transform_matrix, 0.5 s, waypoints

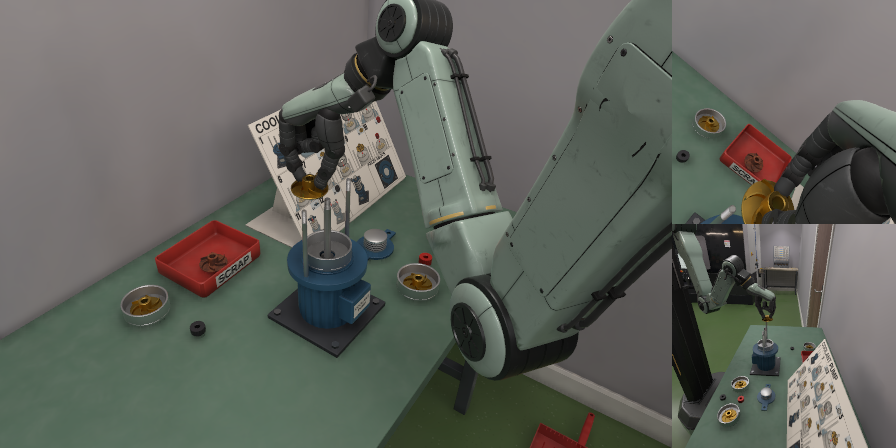R 524 -154 308, 5 1 -100, 99 15 5, 6, tips 19 39 149, 21 74 149, 8 54 75, -14 52 67. Camera 85 327 678, 51 -63 -58, -77 -63 1
matrix: -0.148 0.988 0.045 0.524 0.989 0.147 0.012 -0.154 0.006 0.047 -0.999 0.308; gripper: 0.006; thumb: 0.019 0.039 0.149; index: 0.021 0.074 0.149; middle: 0.008 0.054 0.075; ring: -0.014 0.052 0.067

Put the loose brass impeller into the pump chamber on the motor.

matrix: -0.073 0.996 0.043 0.516 0.997 0.073 0.001 -0.185 -0.002 0.043 -0.999 0.297; gripper: 0.000; thumb: 0.023 0.062 0.141; index: 0.024 0.054 0.142
